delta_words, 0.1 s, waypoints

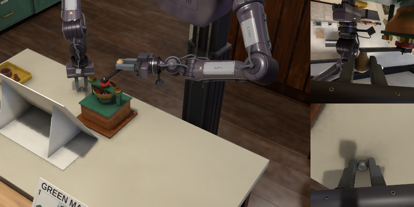R -275 1185 1539, 0 100 0, -98 0 -18, 23. L -104 994 1447, -97 12 21, -21 0 -98, 25. Base. Camera 1200, 2 63 77, 100 -3 0

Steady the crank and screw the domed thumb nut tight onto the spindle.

R right 23 up 108 near 33 ccw 20 close 9 L right 0 tipaway 0 close 9 B500500500
